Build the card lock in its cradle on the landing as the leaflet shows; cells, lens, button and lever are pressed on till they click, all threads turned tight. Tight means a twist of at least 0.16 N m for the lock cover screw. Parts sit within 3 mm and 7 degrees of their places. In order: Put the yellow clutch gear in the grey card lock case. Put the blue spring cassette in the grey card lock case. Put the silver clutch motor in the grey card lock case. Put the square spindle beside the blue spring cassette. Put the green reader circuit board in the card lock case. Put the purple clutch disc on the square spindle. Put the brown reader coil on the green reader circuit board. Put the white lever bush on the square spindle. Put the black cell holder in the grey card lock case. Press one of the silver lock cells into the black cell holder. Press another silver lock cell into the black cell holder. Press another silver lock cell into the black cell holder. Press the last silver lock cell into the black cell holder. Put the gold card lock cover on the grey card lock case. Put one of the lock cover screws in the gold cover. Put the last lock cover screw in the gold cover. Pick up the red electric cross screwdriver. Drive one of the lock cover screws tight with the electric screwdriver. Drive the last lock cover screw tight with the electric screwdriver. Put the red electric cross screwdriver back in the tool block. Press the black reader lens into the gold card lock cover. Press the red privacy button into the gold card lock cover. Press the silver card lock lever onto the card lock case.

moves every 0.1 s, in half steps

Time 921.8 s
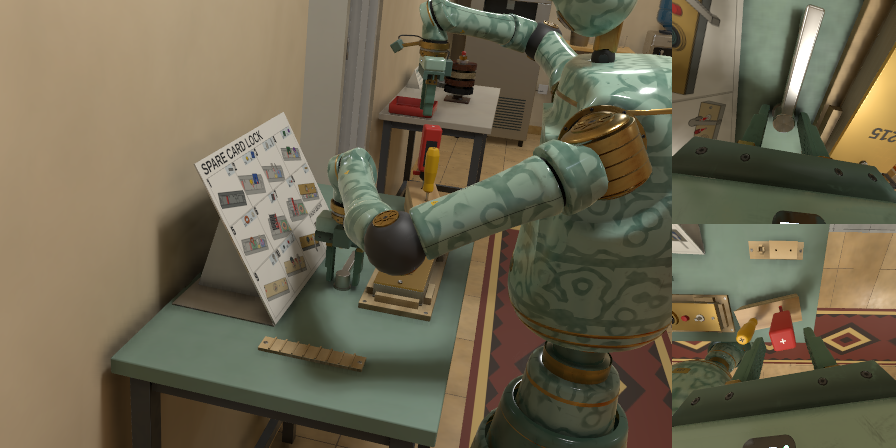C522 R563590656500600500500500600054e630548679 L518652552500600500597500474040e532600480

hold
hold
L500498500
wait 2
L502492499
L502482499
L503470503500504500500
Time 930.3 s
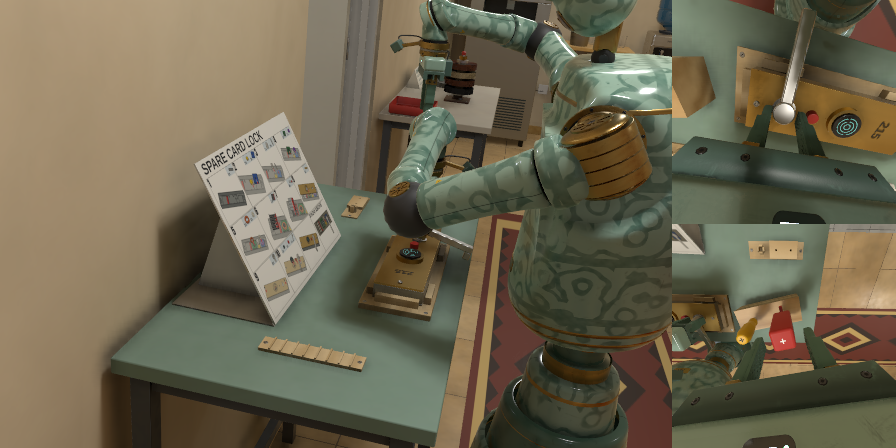C522 R563590656500600500500500600054e630548679 L558638589499600500476500403033e542601520

L500462500499500498500
hold
L498498501
L500500500500500500467
hold
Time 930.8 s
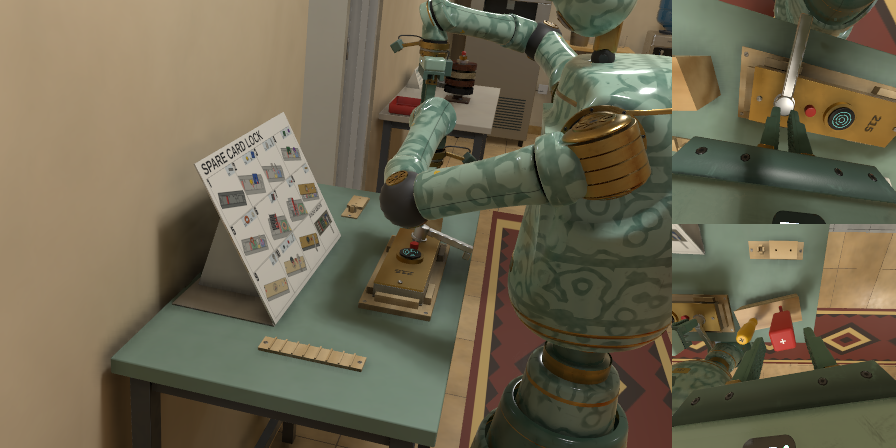C522 R563590656500600500500500600054e630548679 L557634589500600500476500403000e540597521

hold
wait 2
L500502500
L500506500
L502508499
L501512497
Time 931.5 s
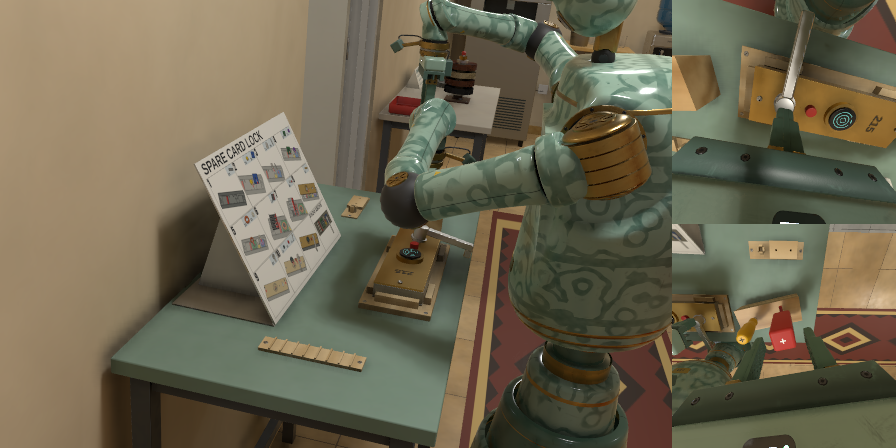C522 R563590656500600500500500600054e630548679 L557635589500600500476500403000e540598521

L501512497e508516499
L504512499
L504516499
L504518499
L504520499
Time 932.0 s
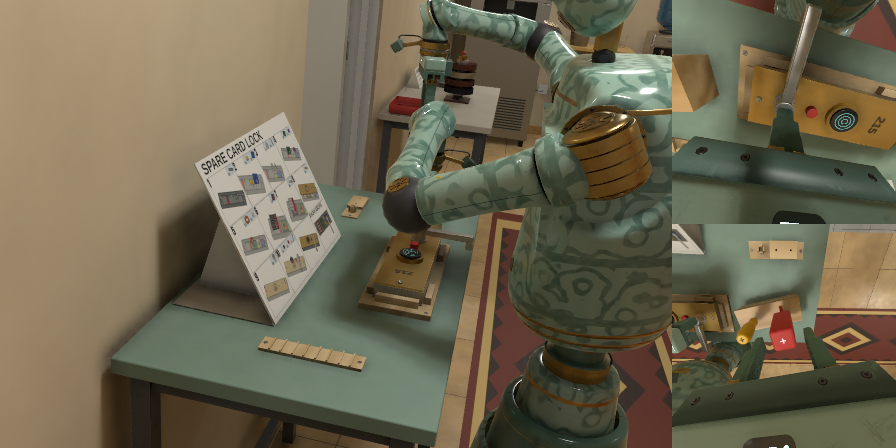C522 R563590656500600500500500600054e630548679 L557636589499600500476500403000e541600520

L504524499
hold
hold
L504526499
L504528499
L504532499
hold
L504534499
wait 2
L504528499
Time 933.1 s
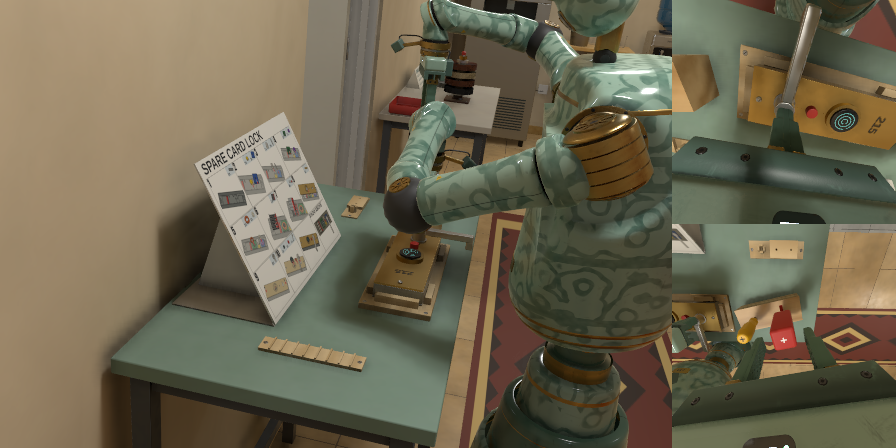C522 R563590655500600500500500600054e630548679 L557636589499600501476500403000e541600520

L504524499
L502520499
L502514499
L502510499
L502506499
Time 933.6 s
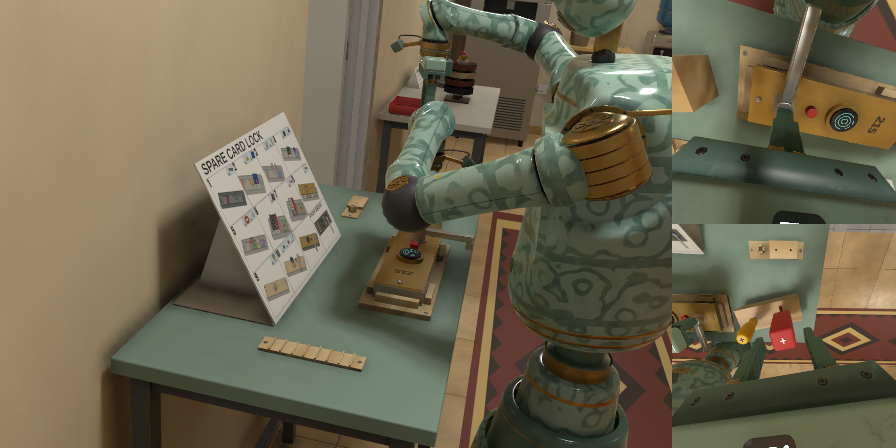C522 R563590656500600500500500600054e630548679 L557636589500600500476500403000e541599520

L500504500
hold
L497504499
L497504499
L496504499
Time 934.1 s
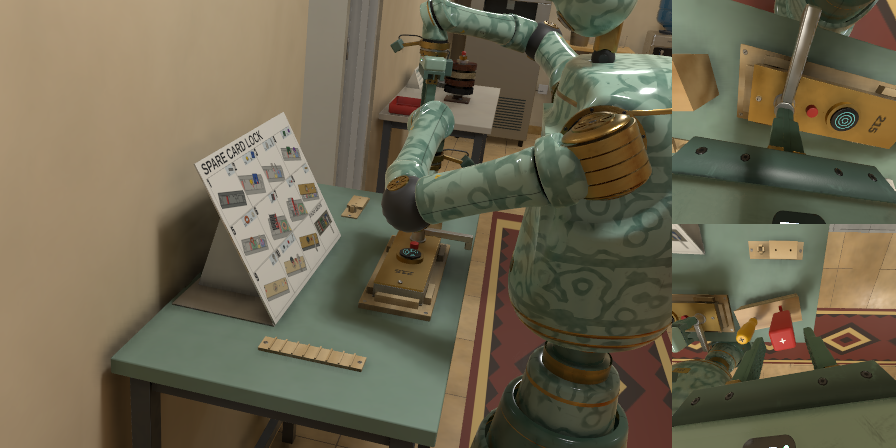C522 R563590656500600500500500600054e631548679 L557636589500600500476500403000e541599520

hold
hold
hold
L497498499
L499494498500500500540
L508492499500500500540
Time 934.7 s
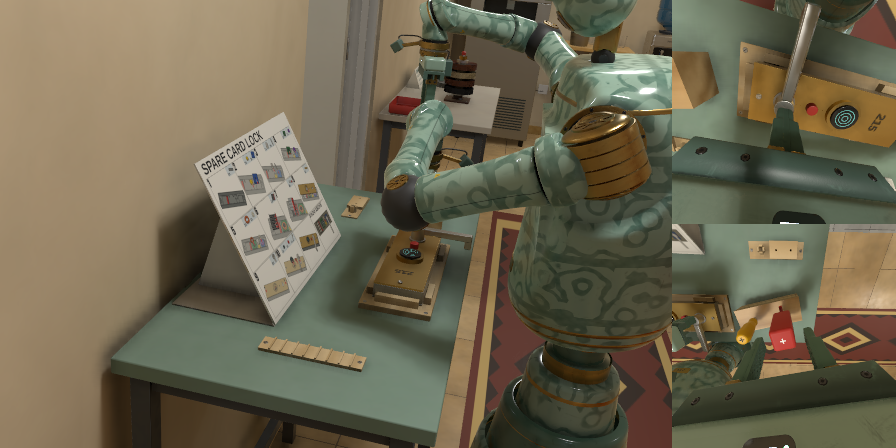C522 R563590656500600500500500600054e630548679 L556636589500600500476500403004e540599520

L516494499500500500539
hold
L504500499
L500508500
L500514500
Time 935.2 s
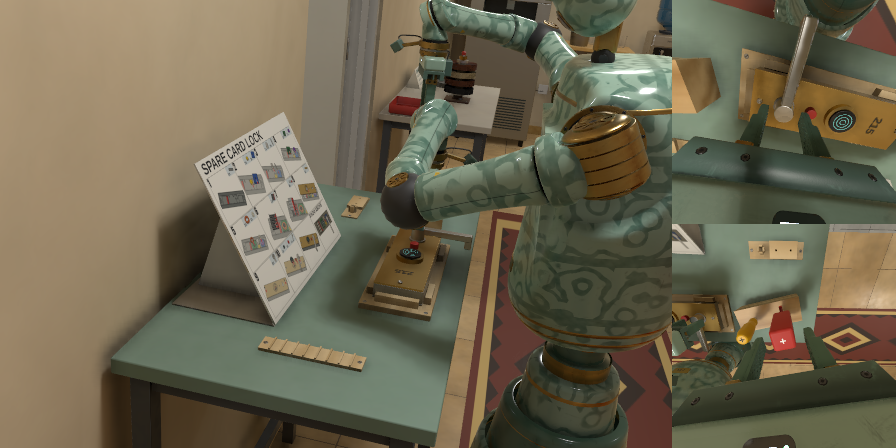C522 R563590656500600500500500600054e630548679 L558636589500600500476500403043e540598521

L502516499
L502518499e512520498
L500518500e512520498
L500516500e508516499
Le504508499
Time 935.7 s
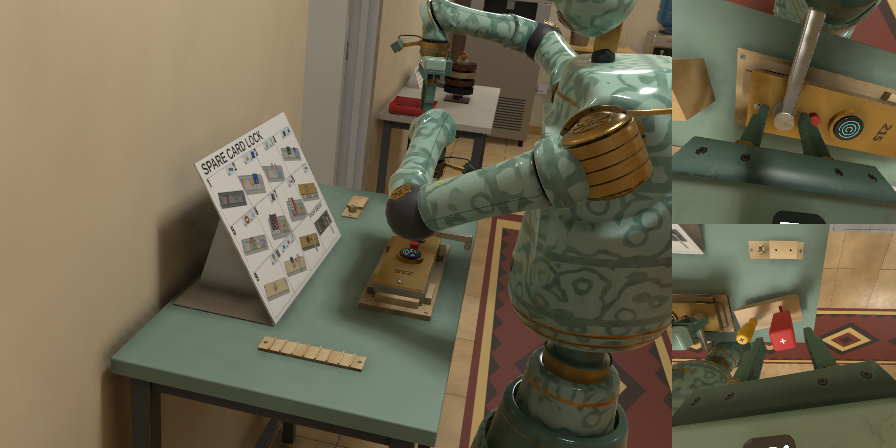C522 R563590656500600500500500600054e630548679 L558640589500600500476500403043e543603520

hold
L501500497500500500479
hold
L500500500
hold
hold
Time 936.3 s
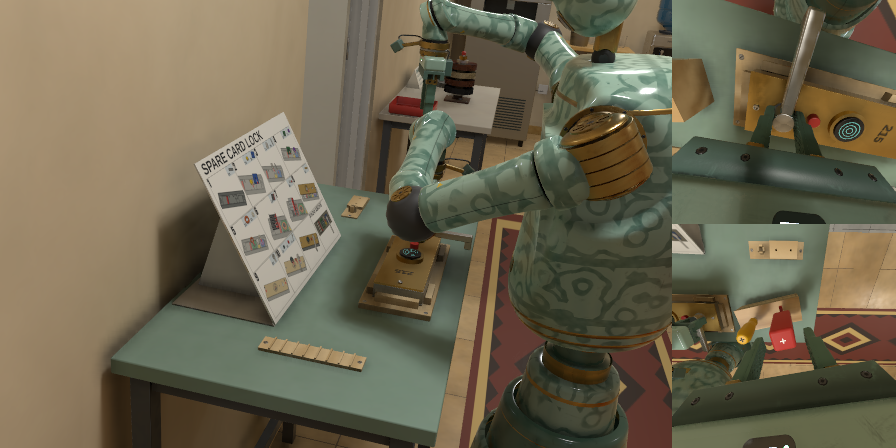C522 R563590656500600500500500600054e630548679 L558641589500600500476500403027e543603520

hold
L500498500500500500490
hold
hold
L500496500
hold
hold
L500500500
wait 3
L500500500500500500510
L500500500500500500505
hold
hold
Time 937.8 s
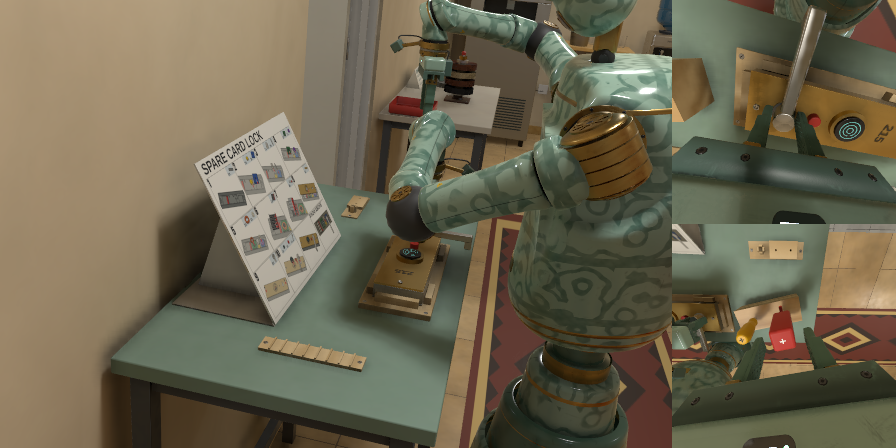C522 R563590656500600500500500600054e630548679 L558641589500600500476500403032e543603520

L502496499
L502490499
L502480499
L501466497
L498452494500500500540
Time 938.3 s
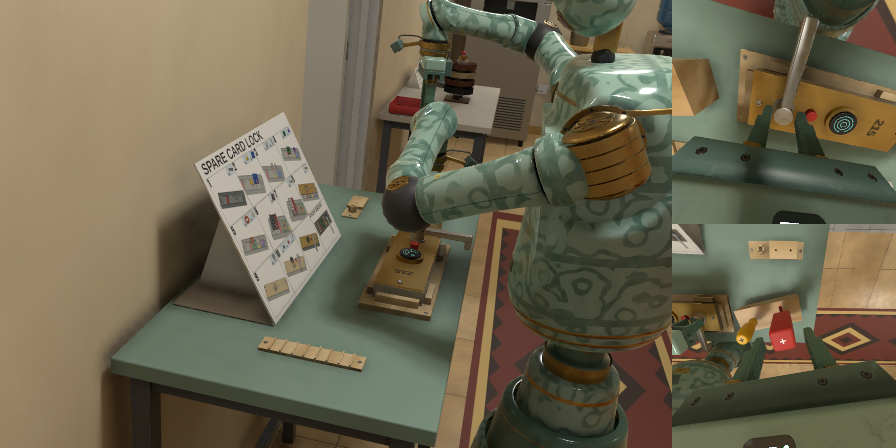C522 R563590656500600500500500600054e630548679 L558635589500600500476500403038e541599520

L496438487500500500540
L494430477500500500527
L493424466e466438480
L491430454
L487446441
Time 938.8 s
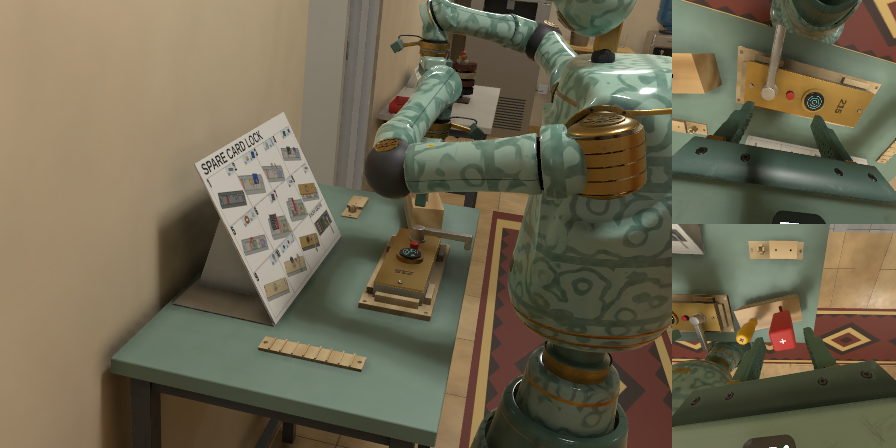C522 R563590656500600500500500600054e630548679 L556616580500600501475500403080e532583516

L483464430
L482482426
L484494432e483500436
L488500451
L494502470
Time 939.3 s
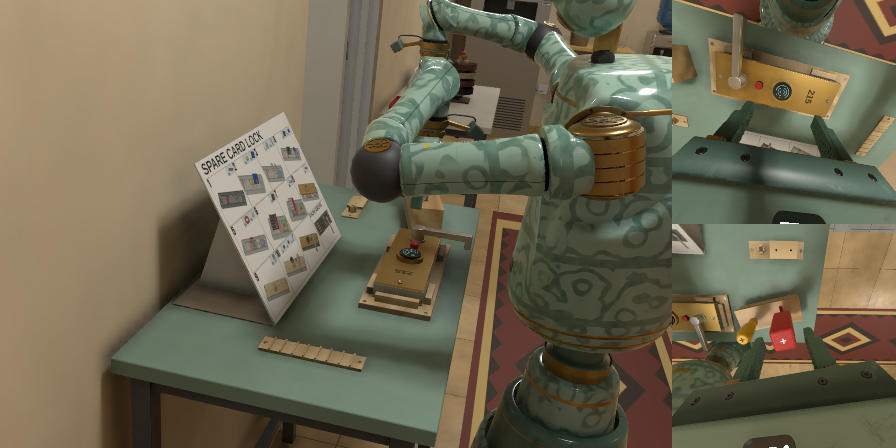C522 R563590656500600500500500600054e630548679 L552613563500600501476500403080e526579499

hold
hold
hold
hold
hold
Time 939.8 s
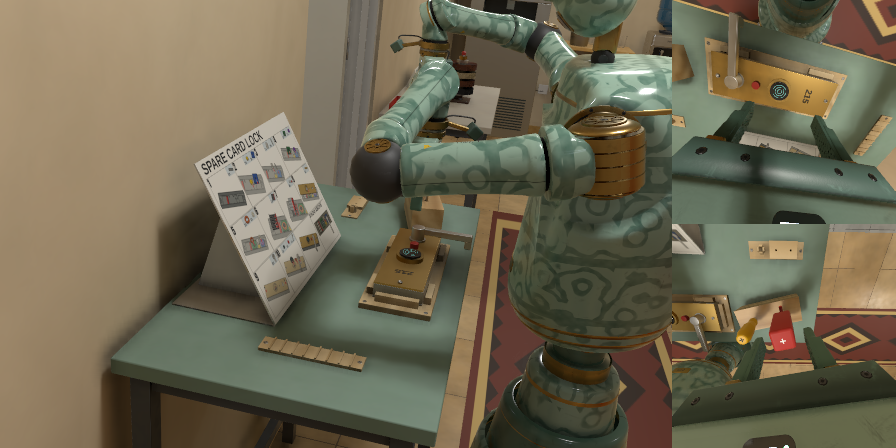C522 R563590656500600500500500600054e630548679 L551613563500600500476500403080e526579498

hold
hold
hold
hold
